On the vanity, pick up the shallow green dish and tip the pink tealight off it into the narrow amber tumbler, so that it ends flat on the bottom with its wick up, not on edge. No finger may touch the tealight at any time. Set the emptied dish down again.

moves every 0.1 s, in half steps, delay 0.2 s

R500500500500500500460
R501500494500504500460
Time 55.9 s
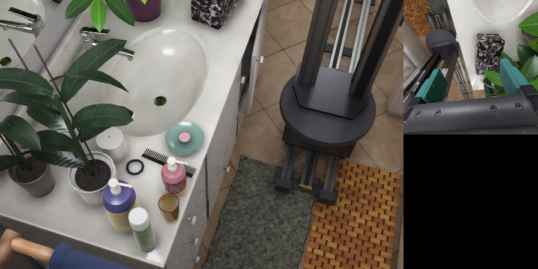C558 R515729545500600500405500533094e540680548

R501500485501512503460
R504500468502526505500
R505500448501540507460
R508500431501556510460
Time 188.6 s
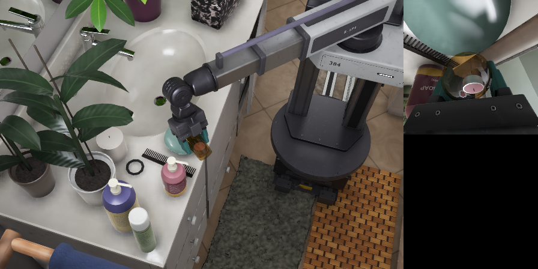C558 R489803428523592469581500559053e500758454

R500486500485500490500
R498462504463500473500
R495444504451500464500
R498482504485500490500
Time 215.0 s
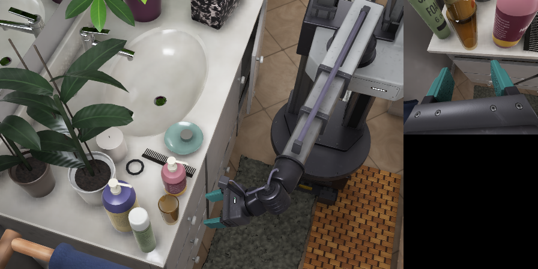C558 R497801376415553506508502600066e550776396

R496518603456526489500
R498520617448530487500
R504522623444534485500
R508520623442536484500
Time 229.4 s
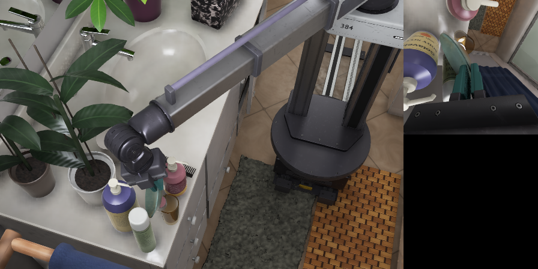C558 R467764377527596497596473510006e473717394

hold
R503500499
R503500499
hold
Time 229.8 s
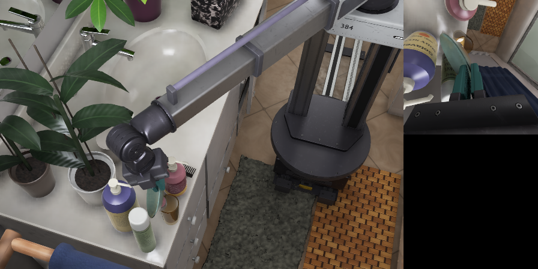C558 R468764377527596497596473510006e474717394

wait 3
R502500501
hold
hold
R502500501
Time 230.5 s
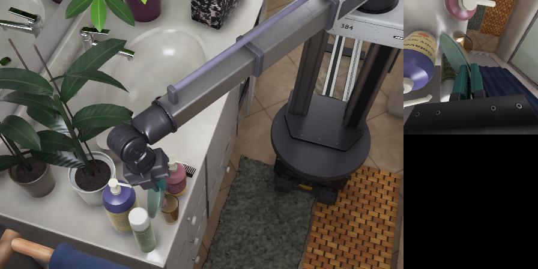C558 R469764377527596497596473510006e474717394

hold
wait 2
R572500505
R635500512
R626498512
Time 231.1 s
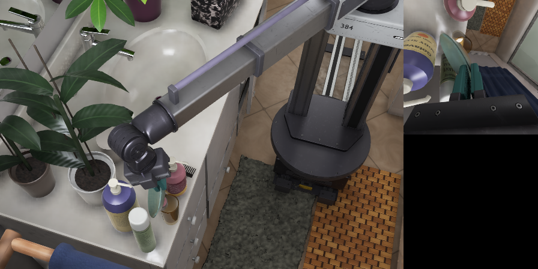C558 R469764377527596497596473510006e478717395

R558498507500500500500
hold
hold
hold
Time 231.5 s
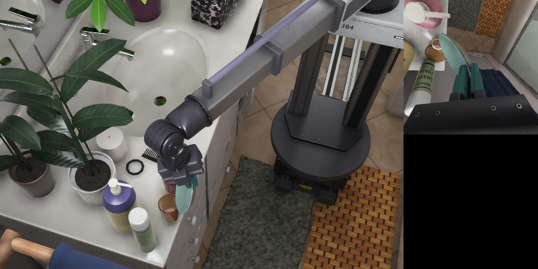C558 R488764379527596497596473510006e493717397

R506502501499500506500
R512504502499500511500
R534506505499500522500
R551508507499500531500
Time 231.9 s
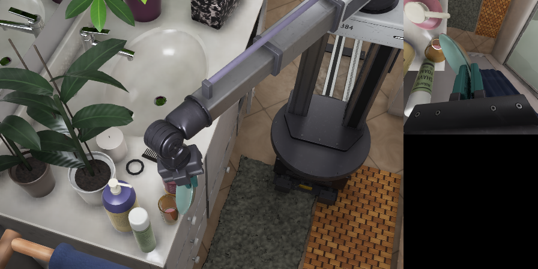C558 R489764378525597497596475510006e495717398

R569508511498500538500
R578504515497500539500
R582500522497500539500
R579494530497500539500
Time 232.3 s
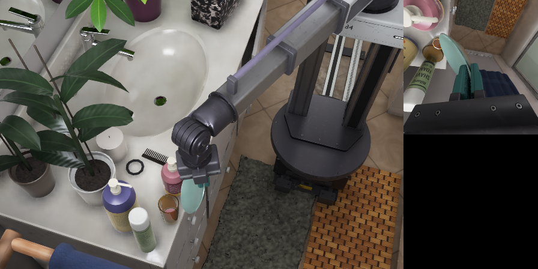C558 R499765380505600496599495510006e516717401

R579490539496498541500
R574484547496498541500
R567480557497500539500
R558478566497500539500
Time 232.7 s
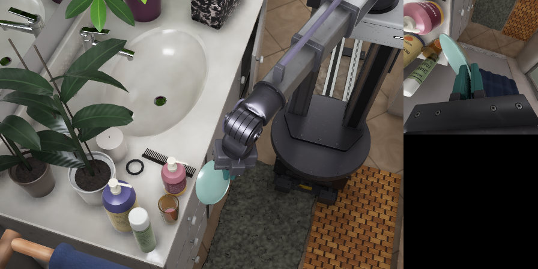C558 R514764386478597493597523511006e543717411

R544474579497500539500
R533470591497498539500
R513466601496500537500
R497464606496500537500
